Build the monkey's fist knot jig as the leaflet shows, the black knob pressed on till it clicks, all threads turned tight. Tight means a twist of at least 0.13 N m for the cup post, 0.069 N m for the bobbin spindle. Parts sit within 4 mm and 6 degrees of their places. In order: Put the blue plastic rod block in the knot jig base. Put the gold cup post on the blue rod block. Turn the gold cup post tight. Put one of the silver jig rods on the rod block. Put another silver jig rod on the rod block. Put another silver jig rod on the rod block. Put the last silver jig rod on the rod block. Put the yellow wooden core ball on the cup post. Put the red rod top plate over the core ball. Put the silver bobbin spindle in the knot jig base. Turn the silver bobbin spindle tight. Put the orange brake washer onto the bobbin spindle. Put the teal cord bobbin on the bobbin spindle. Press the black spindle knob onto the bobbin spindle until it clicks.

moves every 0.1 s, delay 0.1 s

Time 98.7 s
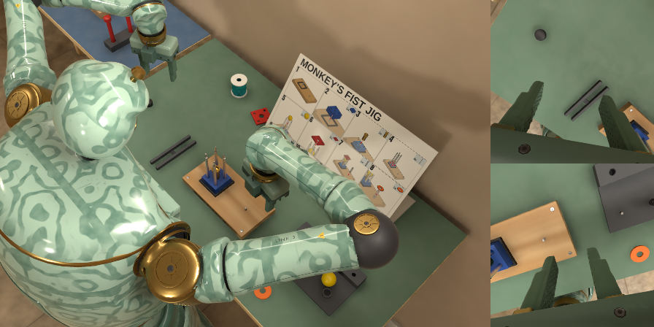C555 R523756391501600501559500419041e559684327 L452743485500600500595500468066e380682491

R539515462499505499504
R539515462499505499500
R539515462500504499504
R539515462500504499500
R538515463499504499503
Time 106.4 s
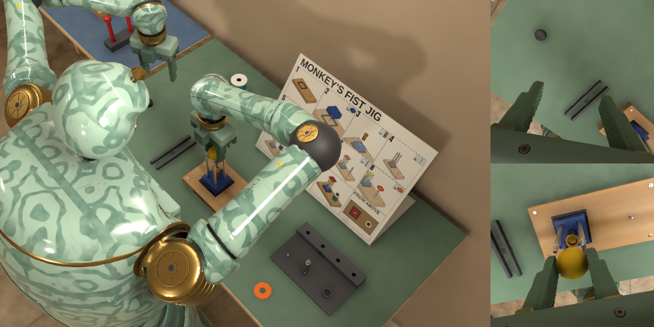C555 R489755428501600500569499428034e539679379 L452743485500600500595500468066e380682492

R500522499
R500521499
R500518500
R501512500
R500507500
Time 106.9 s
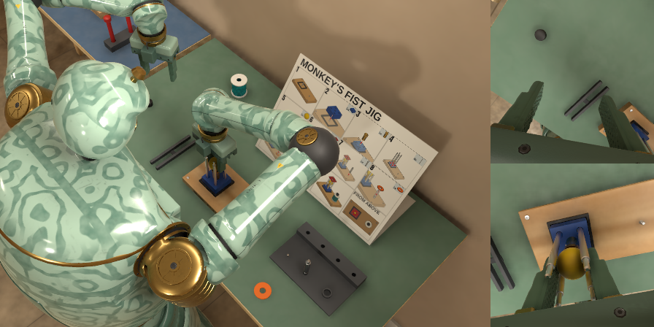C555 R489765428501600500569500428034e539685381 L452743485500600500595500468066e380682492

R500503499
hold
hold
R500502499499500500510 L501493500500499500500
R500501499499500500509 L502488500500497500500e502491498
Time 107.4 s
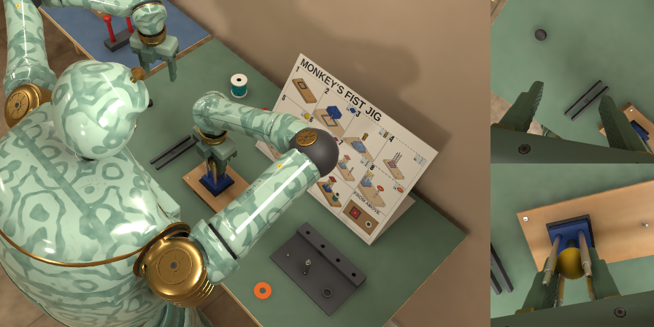C555 R489766428501600501569500428036e539686381 L452743485500600500595500468066e380682491

R500494500 L507487500500489500500
R500485500 L512490500500479500500
R500474500 L518499500500471500500
R500466500e500482493 L522508500500465500503
R501463499 L523513500500463500500
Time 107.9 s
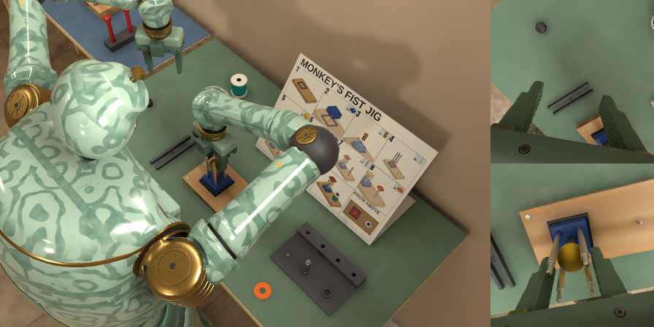C555 R489759428501600500569499428043e539680379 L459739485500600500600500503066e388679492

R504464496 L523514501500462499500
R515469487500500501500 L523514501501462499500
R527477477 L523514500501462499500
R537486469 L525514500501462500500
R541493465 L524513500500462500500
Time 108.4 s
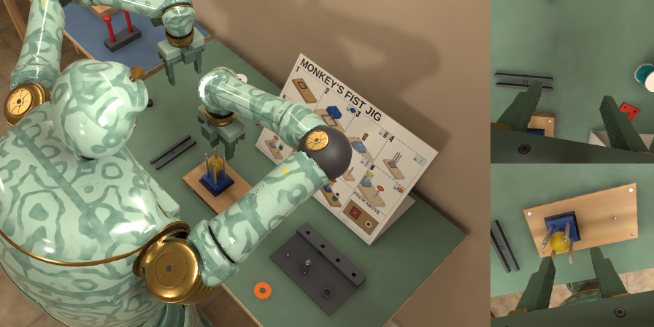C555 R498743421501600501569500428043e546672364 L471747486499600500573500568069e402683494

R543496464 L523513501500462499500
R543496464 L523514501501462499500
R543496464 L523514501501462499500
R543496463 L524513500501462499503
R543496463499501500500 L523513500501462500500e524507496
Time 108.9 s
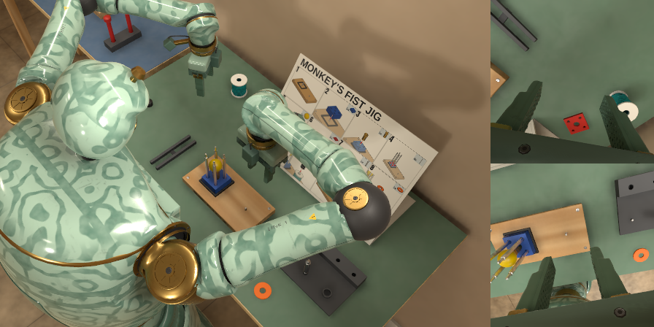C555 R521740403500600501569500428043e556675336 L484754486499600500511500599071e415689494

R543495464 L523514501501463500500
R543496464499500500500 L523514501501463499500
R542497464 L523514501501462499500
R538502467 L523513501500462499500
R532508472 L523513500500462499500
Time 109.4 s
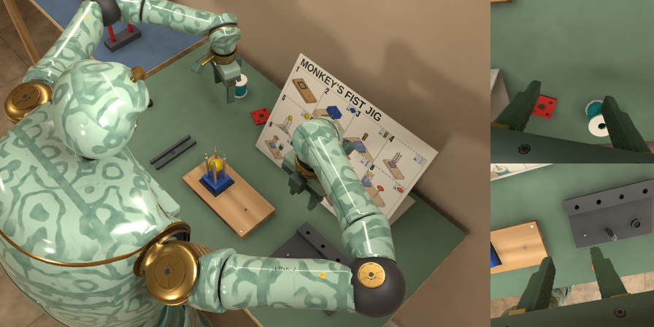C555 R544738385500600500569500427043e556682310 L497762487499600500443500582072e427695491

R521513482 L523514501501462499500
R510513492499501500500 L523514501501462500500
R503509497 L523513501500462500500
L523513501501462499500
L523514501501463499500
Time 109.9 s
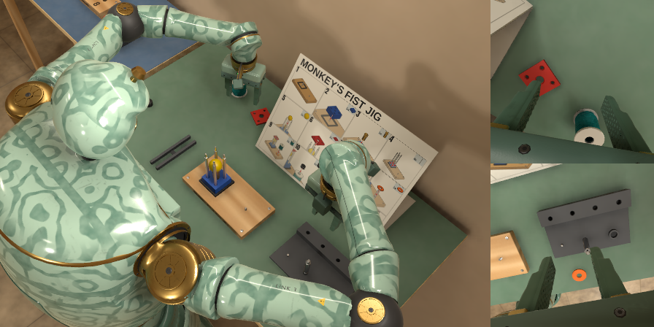C555 R552743378499600499568500427043e555686305 L510770487499600499403499525072e440703486

L523515500501464500500
L521518500501467500500
L517521501501473499500
L509520501500484499500
L503515500500494499500
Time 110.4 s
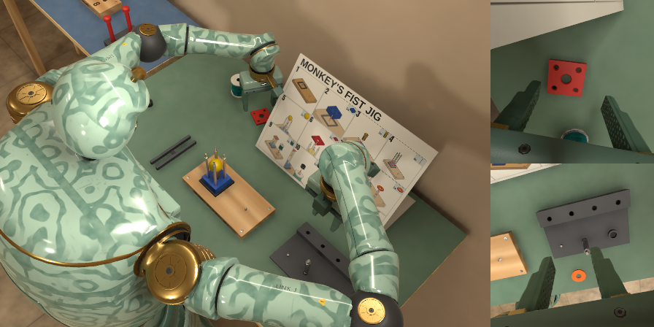C555 R552743378500600499568500427043e555686305 L520780488499600499406499467072e451711477

L501507500
L500502500501500500500
hold
hold
hold
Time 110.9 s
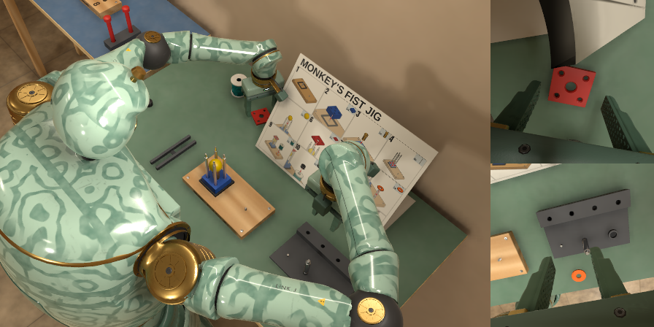C555 R552743378500600499568500427043e555686305 L521783488499600499406499465072e451712476

hold
hold
L500498500
hold
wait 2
L500504499
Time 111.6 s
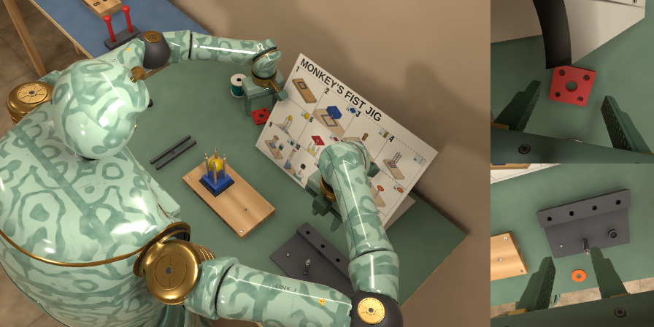C555 R552743378500600499568500427043e555686305 L521782488499600499406499465072e451712476

L500508499
L500512499500500499500
L501514500
L500513500
L500508500
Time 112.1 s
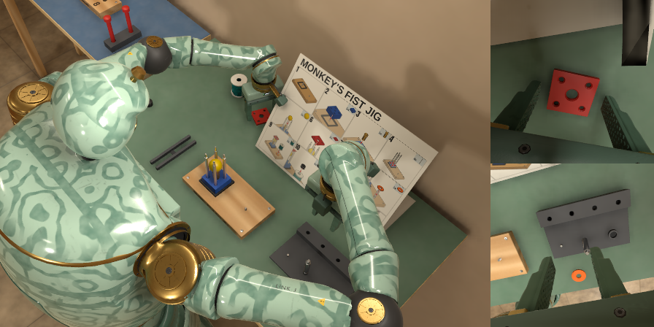C555 R552743378500600499568500427043e555686305 L521789488500600499406500465072e452716475

L500503500
hold
L499500499500500500503
L499500500500500500460
L500500500500500500460
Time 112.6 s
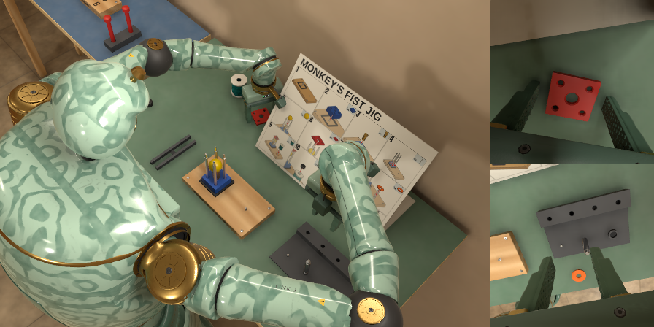C555 R552743378500600499568500427043e555686305 L521790488500600499406500465058e452716475

L500500500500500500460
L500500499500500500490
L499500500500500500490
L499500500500500500490
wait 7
L500493499
L498486499
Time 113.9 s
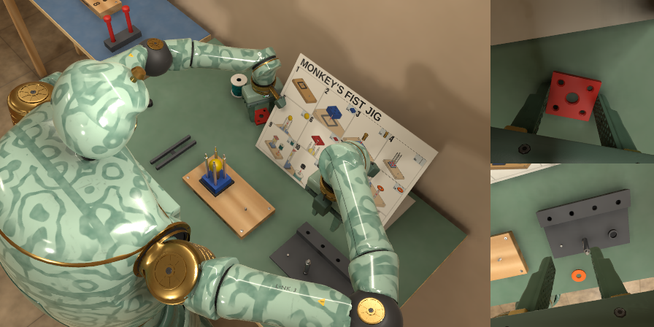C555 R552743378500600499568500427043e555686305 L521790488500600499407500465052e452716475

L489479497500504500500
L477476493500509500500
L464476488500513500500
L456476484499517501500
L457474477499520501500
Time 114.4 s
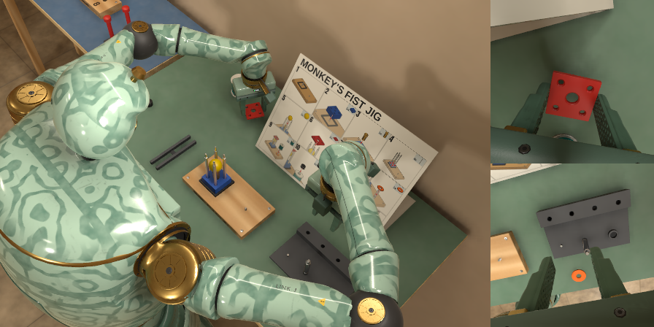C555 R552743378499600499568500427043e555686305 L510778484501600500402501479051e436707487

L463472470499521501500
L471470463499522501500
L478469459499523501500
L484469456500524501500
L488470453500523501500
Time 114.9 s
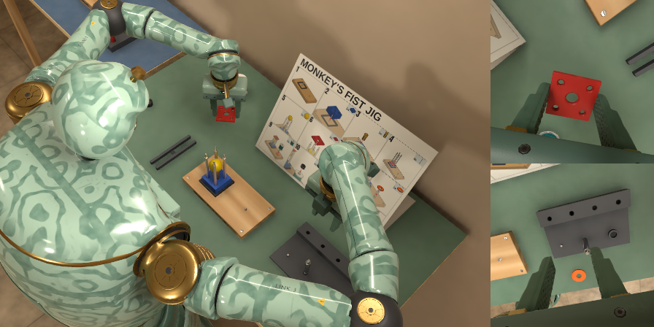C555 R552743378499600499568500427043e555686305 L495763466501600500402501519051e427696492

L492470452499523501500
L494471452499523501500
L495471452499522500500
L496472453499522500500
L496475459500519500500
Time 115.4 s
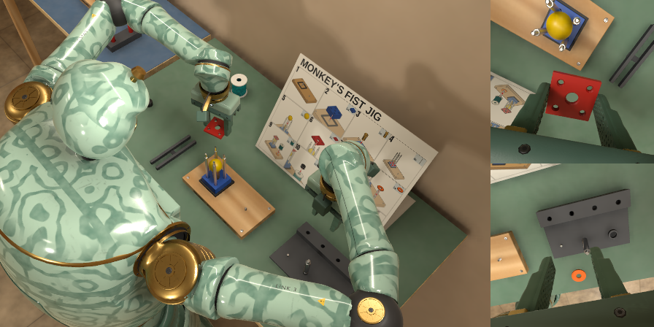C555 R552743378500600499568500427043e555686306 L491747441501600499418501557051e436686486

L497483466500515500500
L498499477499511501500
L499513486499507500500
L499519494
L499516498
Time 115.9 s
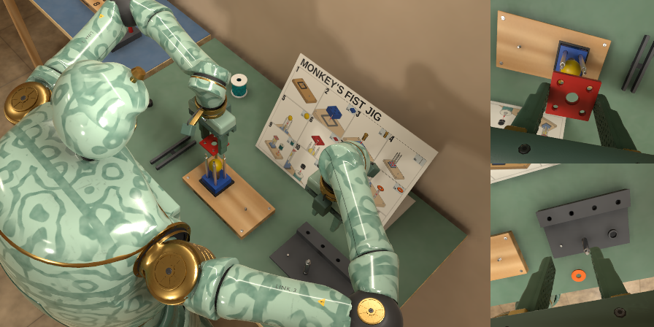C555 R552743378500600499568500427043e555686306 L490746427500600499432501573051e442686482

L499509499500500500500
hold
hold
L500499500
L500500500
L500503500
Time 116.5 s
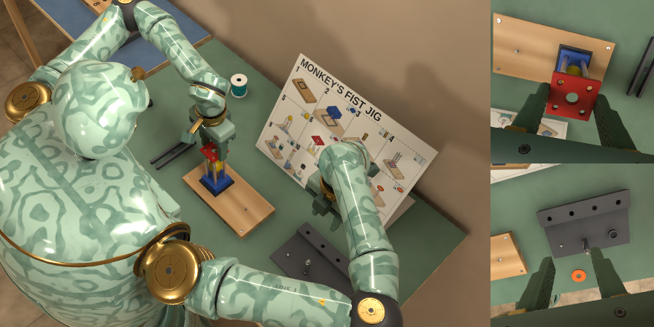C555 R552743378500600499568500427043e555686305 L490749427500600499432501573051e442688483

L500506500500500501500
L500508500
L499508500
L499509500
L499509500
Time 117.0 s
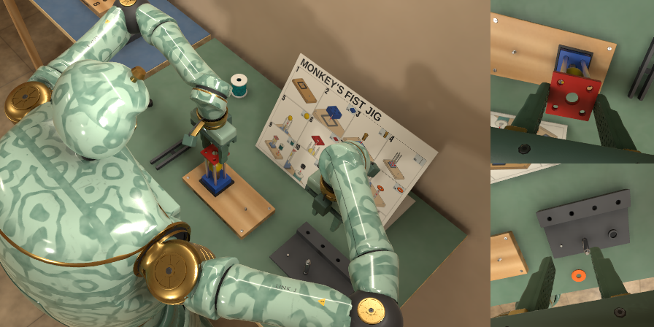C555 R552743378500600499568500427043e555686305 L490753427499600499432500573051e443690483

L500508500
L500506499
hold
hold
hold
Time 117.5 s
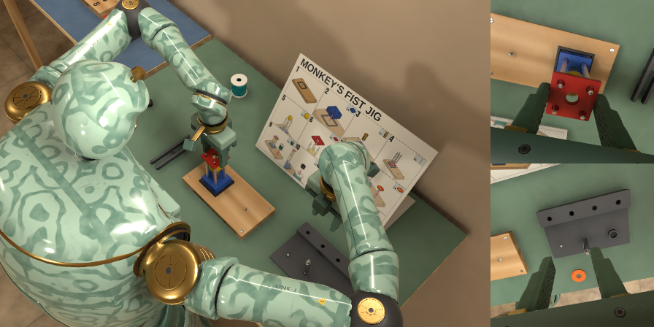C555 R552743378500600499568500427043e555686305 L490756427499600499432500573051e444692483

R501501500500495500500 L499500500500500500511
R502503499500488500497
R504506498500479500500 L500494500
R505508498500471499500 L499486501500501500500
R506509497501465499500 L497478505500507500500
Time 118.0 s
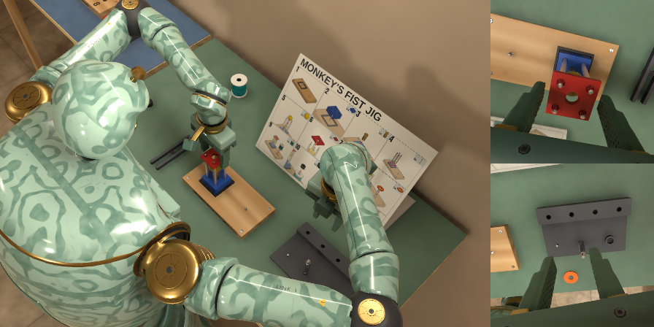C555 R553745378500600499583500445040e556689305 L490754427499600499432500574062e443690483

R507510497501463500500 L493473510500514500500
R507510497500462500500 L487478518500524500500
R507510497500461499497 L483487525500533500500
R506510497500461499500 L482493528500537501500
R507510497500462500500 L481494529500538501500
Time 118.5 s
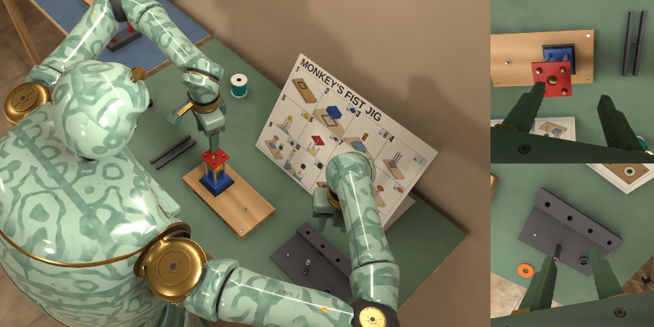C555 R557750377501600499599499512037e556695304 L484744436500600499468501595062e431682488

R507510497501462500500 L481495529500538500500
R507511497501462500497 L481495529501538500500
R507511497500462500500 L481495528501539500500
R507510497500462499500 L482495528500539501500
R507511498501463499500 L481495529500538501500
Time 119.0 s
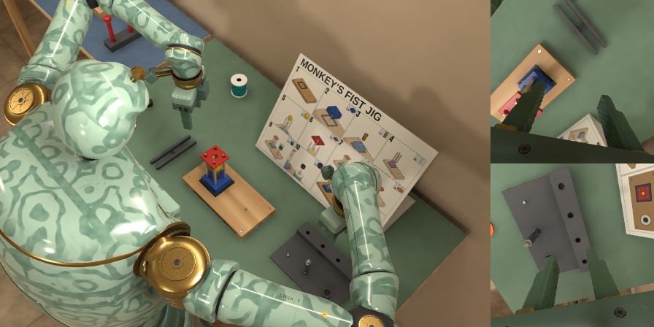C555 R561756376501600499567500574034e556700303 L474742452500600500538500593062e412678492

R506511498501467500500 L481495529500538500500
R504510498500477500500 L481494529501539500500
R502508498500487499500 L481494529501539501500
R501505499500494499500 L482495529500538501500
L482495529500538500500
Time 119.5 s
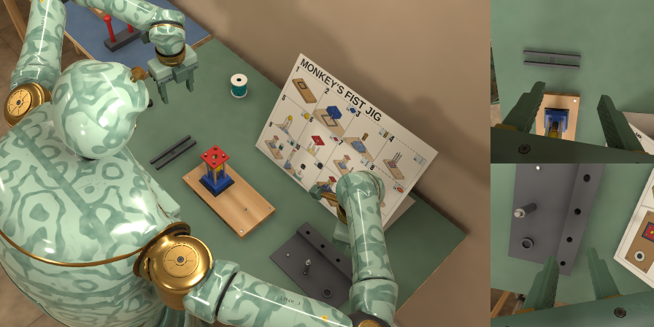C555 R564762375502600500529499596034e555703302 L464739468500600500589500545062e394678493

L481495529500539500500
L482496528501538500500
L484502525501534501500
L487508520500528501500
L492512513500517501500
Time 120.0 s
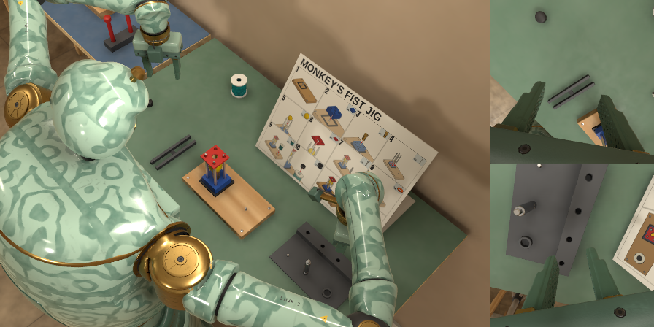C555 R564762375502600500528499596034e555703302 L455739482500600500598500479062e382680491

L496512506501507500500
L498507501501502500500
hold
L500500500
L500500500500500500500
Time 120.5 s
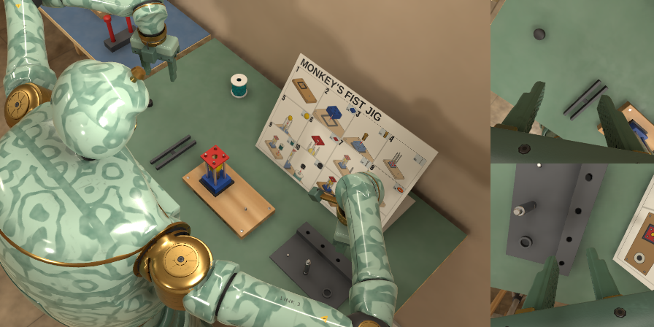C555 R564762375502600500528499596034e556703302 L453743485500600500595500469062e381682492

B499500500
B491503500
B476507500
B464510500
B459512500
B463511500
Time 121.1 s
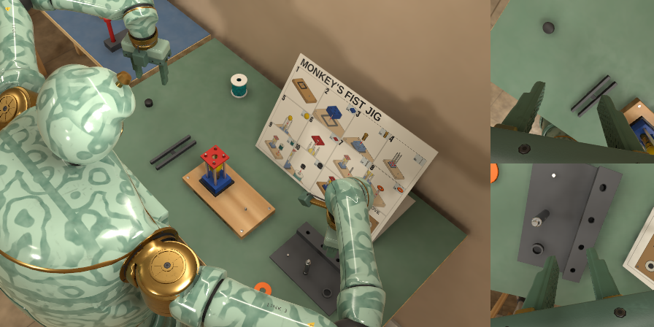C555 R553762370502600500528499596034e543703296 L442743479500600500595500468062e368682485

B475507500
hold
hold
hold
hold
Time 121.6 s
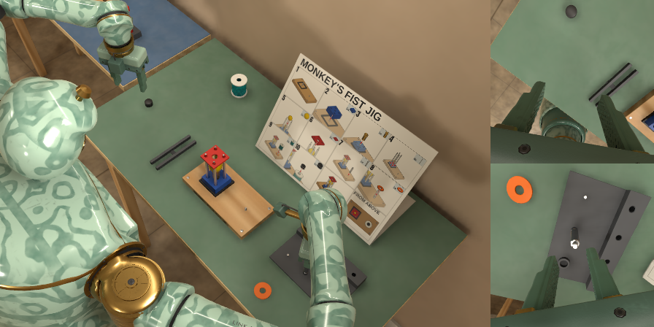C555 R546762366502600500528500596034e537703293 L435743475500600500595500468062e362682482

hold
hold
L501500500
hold
hold
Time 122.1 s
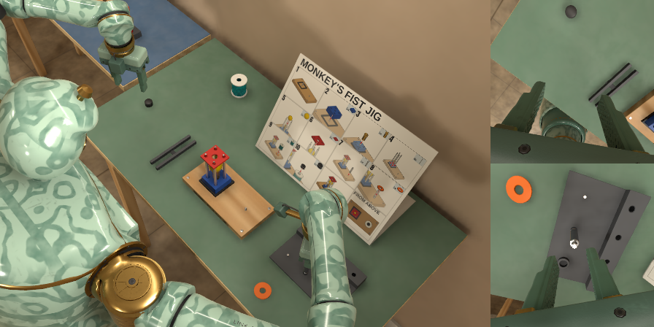C555 R545762366502600500528499596034e537703293 L435743475500600500595500468062e362682482

R499504501
R499510502
R499518502
R498523502
R499524502
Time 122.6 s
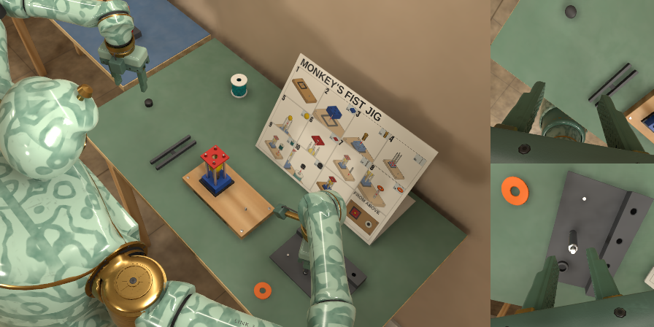C555 R545768367502600500528500596034e538705294 L435743475500600500595500468062e362682482

R500521501
R500516499
R499510499
R499504499
R500501500
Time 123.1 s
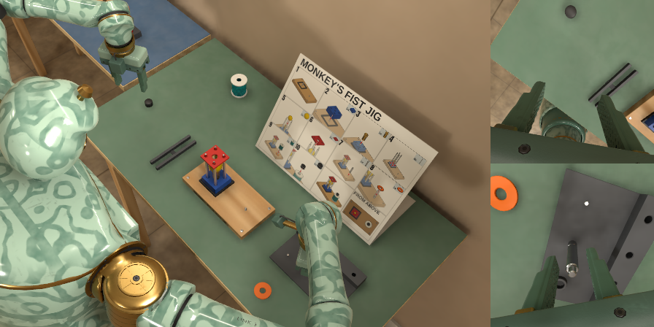C555 R545777367502600500528499596034e538708295 L435743475500600500595500468062e362682482

R500500500
R500500500500500500467
hold
hold
hold
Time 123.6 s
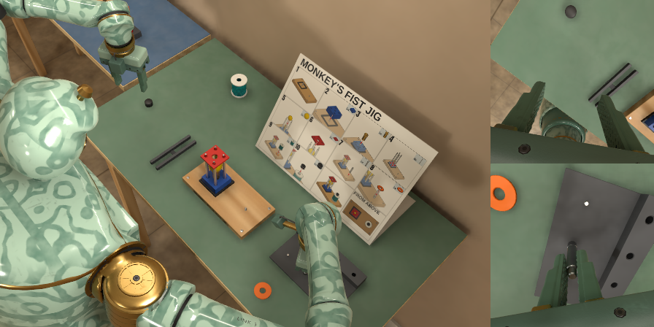C555 R545777367502600500528499596012e538708295 L435743475500600500595500468062e362682482

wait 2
R499493500
R499486500500499501500
R497478503501494501500
R493474508501487500500
R488479513500476500500
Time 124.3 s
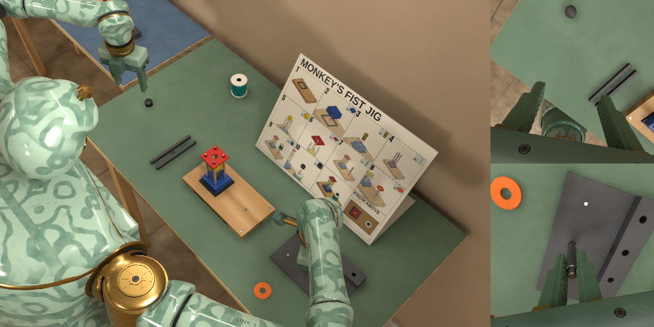C555 R544770368501600501522499598012e538706295 L435743475500600500595500468062e362682482

R484487518499467501500
R483493521500464501500
R483496520500463500500
R482497520500462500500
R482497520500462501500
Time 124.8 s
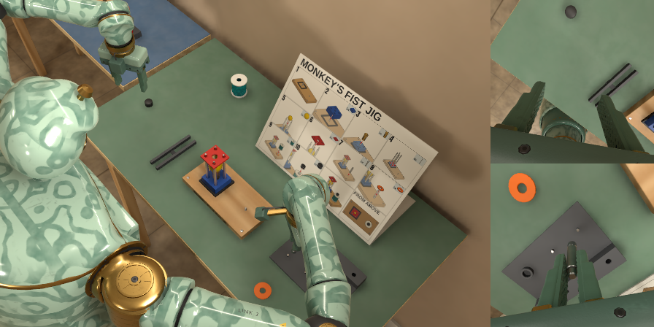C555 R535765377501600500461500592012e541707305 L435743475500600500595500468062e362682482

R482497520501463501500e503502522
R482497520501463500500e503501522
R482497520500463500500
R482497520500463500500
R483497520500463501500
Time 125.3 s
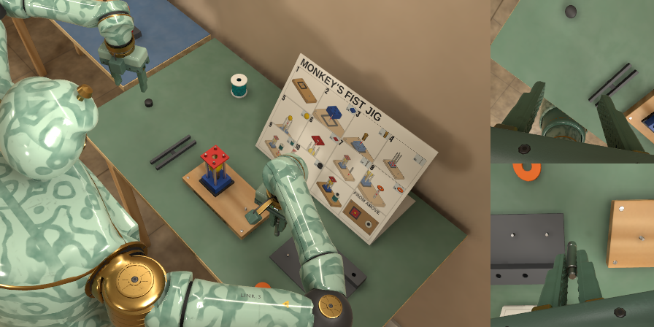C555 R525763388501600500410501545012e542708318 L435743475500600500595500469062e362682482

R482497520500462501500
R482497520501462500500
R482497520501463500500
R483497520500463500500
R483498520500463500500
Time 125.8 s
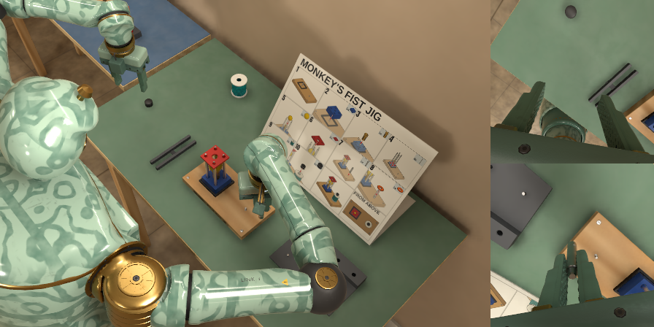C555 R516762399501600500403501476012e541712332 L435743475500600500595500468062e362682482

R484504518501467500500
R487510514501472500500
R491512508501482500500
R496512503500493500500
R499508500500498500500
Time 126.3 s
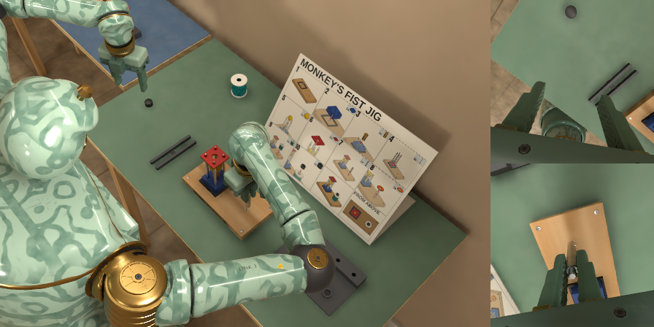C555 R509766406501600500426501433012e538719339 L435743475500600500595500468062e362682482

R500502500
hold
hold
R498502501
R497504503
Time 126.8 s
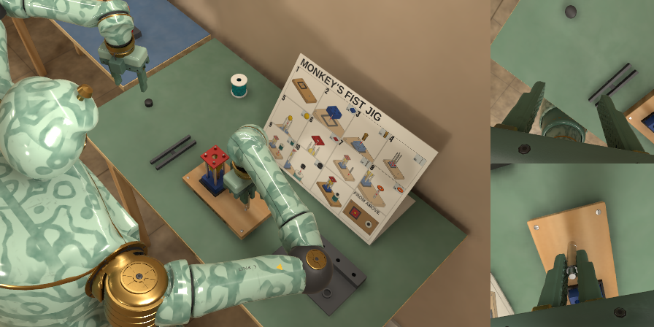C555 R509768407501600500426501432012e538719340 L435743475500600500595500468062e362682482

R497506503501500500500
R498506502
R499506500
R500506500
R500505500
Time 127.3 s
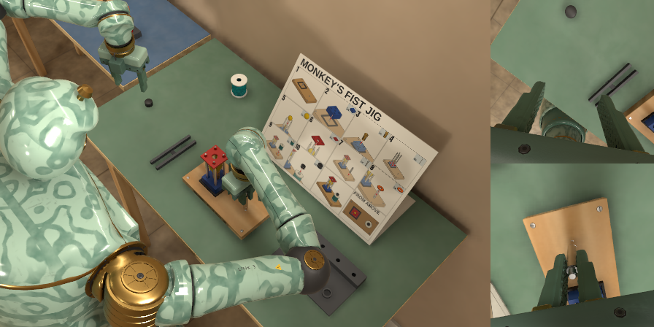C555 R508771408501600501426502432012e537722340 L435743475500600500595500468062e362682482

R500504500
hold
R500501500500502500500
R500501500500511500500
R500501500500524500500
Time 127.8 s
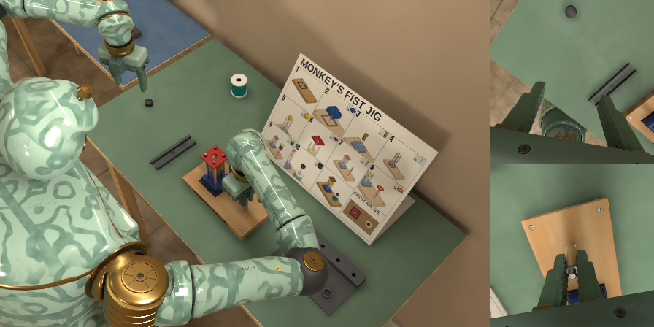C555 R508772408501600501422501437012e537722340 L435743475500600500595500468062e362682482

R500501500500539500500
R500501500500550499500
R500501500500554499500
R500501500500555500500
R500501500500556500500
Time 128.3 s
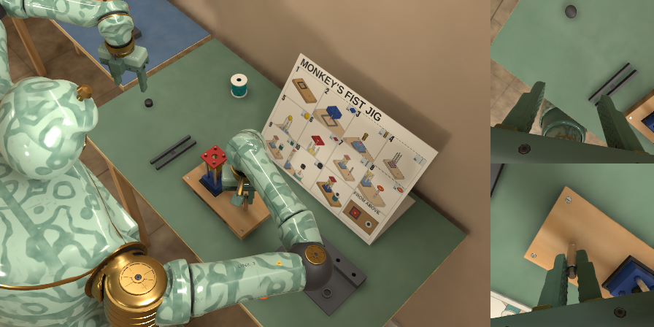C555 R508772408501600501402501520012e538717340 L435743475500600500595500468062e362682482

R500501500500556499500
R501501500500556499500
R501501500500556499500
R500501500500556499500
R500501500500555499500
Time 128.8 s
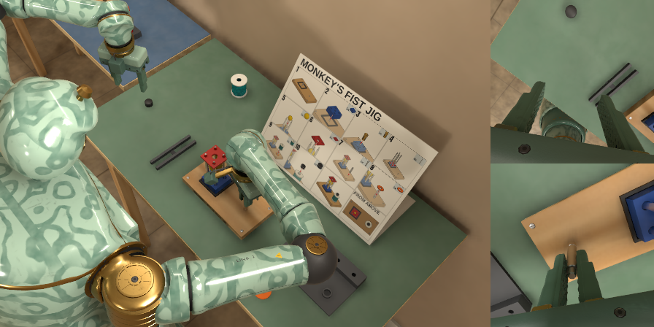C555 R508772408501600501467500594012e539710341 L435743475500600500595500468062e362682482

R500501500500555500500
R500500500500556500500
R500500500500556500500
R500500500500555500500
R499500500500555500500e499492503
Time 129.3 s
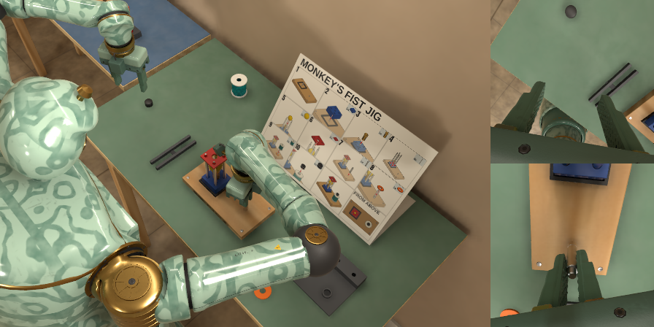C555 R508772407501600501564499577012e539703342 L435743475500600500595500468062e362682482

R499500500500555500500
R499500500500555500500
R499500501500555500500
R499500501500555500500
R499500501500555501500
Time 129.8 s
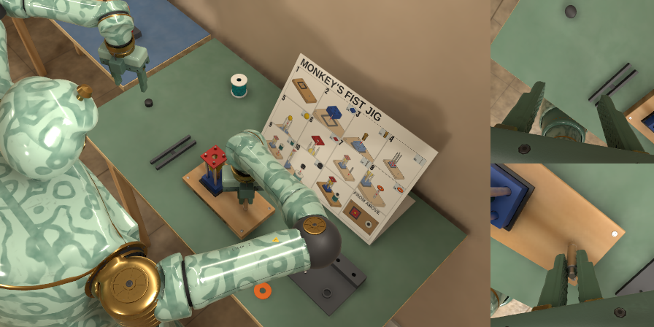C555 R508773407501600500599499485012e539698344 L435743475500600500595500468062e362682482

R499500501500555501500
R498500502500555500500
R498500502500555500500
R498500502501554501500
R498500502501544501500
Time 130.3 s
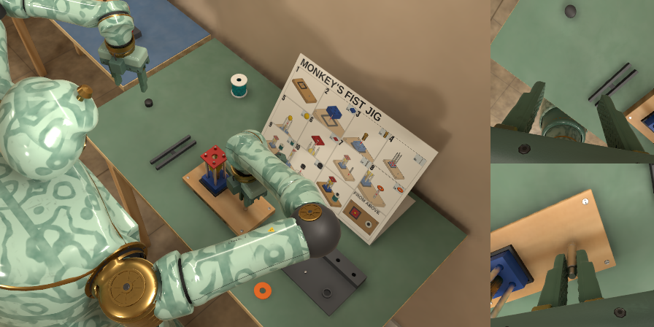C555 R508773407501600500539500408012e537691346 L435743475500600500595500468062e362682482

R498499502501531501500
R498499503501517501500
hold
hold
R498500503501500500513
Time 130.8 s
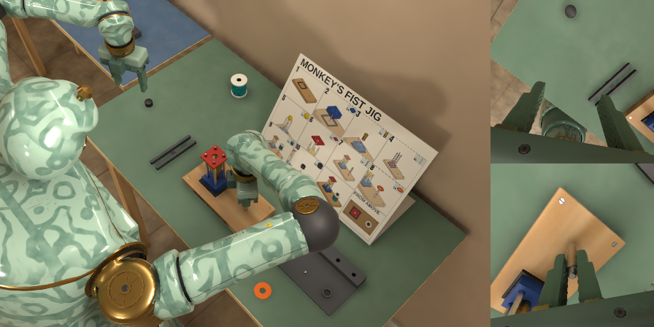C555 R508773407501600500510500400012e537688347 L435743475500600500595500468062e362682482

hold
R499500501500499501500
hold
R500499499500498500500
R500499500500488500500
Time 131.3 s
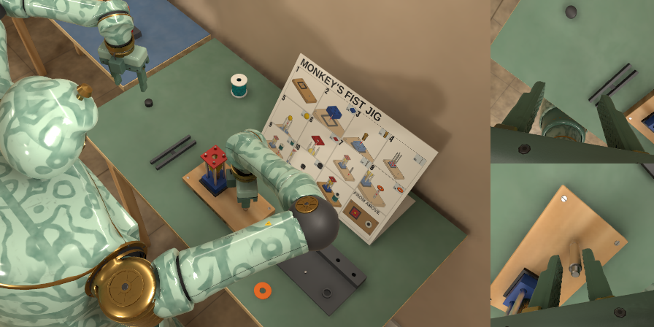C555 R508773408500600501511501401025e537689347 L435743475500600500595500469062e362682482

R499499500500476500500
R499500499500462500500
R499500498500451500500
R500499498500446500500
R500499498500445500500
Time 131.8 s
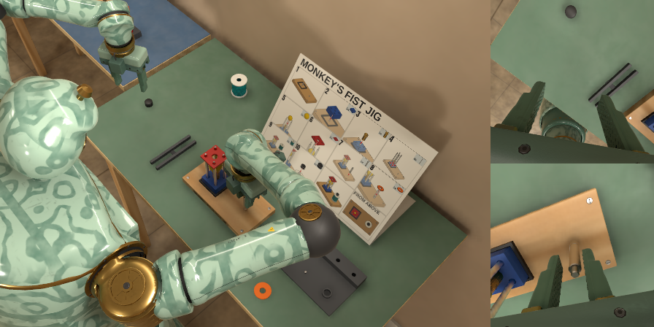C555 R507773407500600500575500434025e538694345 L435743475500600500595500468062e362682482

R500499498500445500500
R500500499500445500500
R500500499500445500500
R500499499500446500500
R501499499500445500500
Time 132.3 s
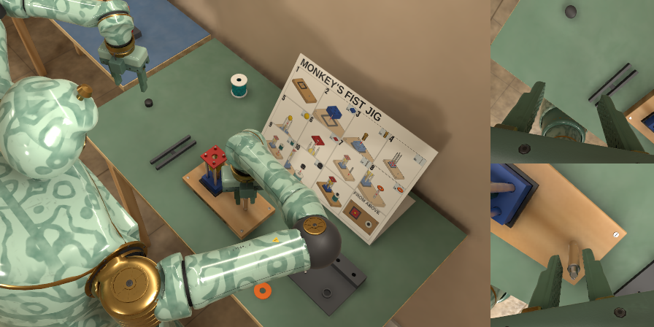C555 R508772407501600500596499529025e539700343 L435743475500600500595500468062e362682482

R501499500500445500500
R501500500500445500500
R500500500500445500500
R500500500500445500500
R500499500500445500500
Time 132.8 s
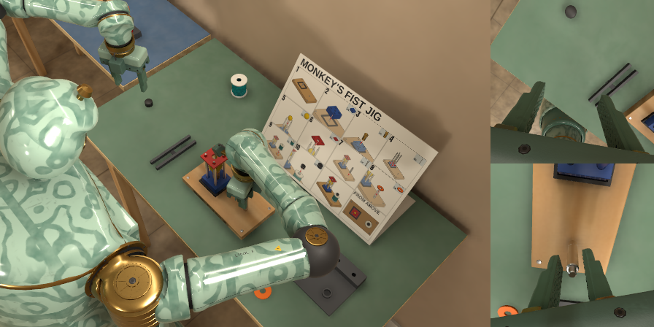C555 R508772407501600500524500597025e539707342 L435743475500600500595500468062e362682482

R499500500500445501500
R499500500500445501500
R500500500500445500500
R500500499500445500500
R499500499500445501500
